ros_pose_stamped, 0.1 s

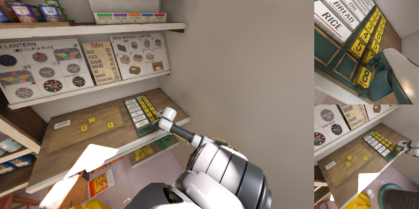R 404 -469 29, -3 -17 -98, 96 -29 2, 30, tips 14 15 124, 15 76 125, 6 45 63, -10 42 56, -22 41 51. Base. Head -45 40. Camera 50 -65 660, 54 -54 -65, -71 -71 0
pose: {position: {x: 0.4044, y: -0.4687, z: 0.0287}, orientation: {x: 0.801, y: 0.592, z: -0.063, w: 0.060}}
gripper: {position: 0.0300}
thumb: {thumb_x: 0.0143, thumb_y: 0.0155, thumb_z: 0.1242}
index: {index_x: 0.0147, index_y: 0.0762, index_z: 0.1254}
middle: {middle_x: 0.0065, middle_y: 0.0447, middle_z: 0.0629}
ring: {ring_x: -0.0100, ring_y: 0.0421, ring_z: 0.0561}
little: {little_x: -0.0217, little_y: 0.0415, little_z: 0.0509}
base: {forward: 0.0000, left: 0.0000, turn_left: 0.000}
head: {pan: -0.785, tilt: 0.699}

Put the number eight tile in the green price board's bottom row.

pose: {position: {x: 0.4044, y: -0.4688, z: 0.0294}, orientation: {x: 0.801, y: 0.593, z: -0.063, w: 0.060}}
gripper: {position: 0.0319}
thumb: {thumb_x: 0.0144, thumb_y: 0.0146, thumb_z: 0.1242}
index: {index_x: 0.0147, index_y: 0.0792, index_z: 0.1254}
middle: {middle_x: 0.0065, middle_y: 0.0448, middle_z: 0.0628}
ring: {ring_x: -0.0105, ring_y: 0.0416, ring_z: 0.0567}
little: {little_x: -0.0213, little_y: 0.0415, little_z: 0.0508}
